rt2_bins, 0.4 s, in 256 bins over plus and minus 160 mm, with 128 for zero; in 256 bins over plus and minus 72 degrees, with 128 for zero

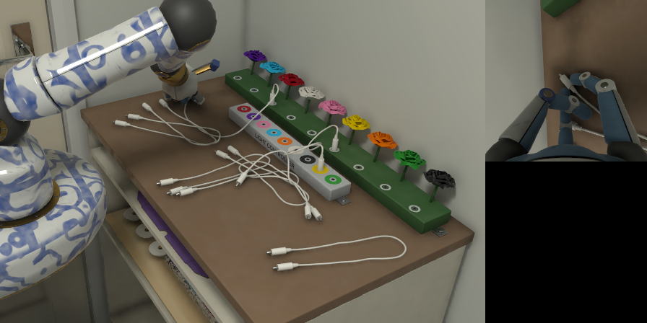R 569 323 867, 49 54 -69, -46 -51 -73, 25, tips 0 28 102, 15 7 146, -15 7 146. Base. Camera -67 -922 1585, 45 70 -55, 85 -52 4

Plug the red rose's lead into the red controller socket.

0 128 128 128 128 128 128 251 128 128 128 111 120 118 143 119 119 128 128 128
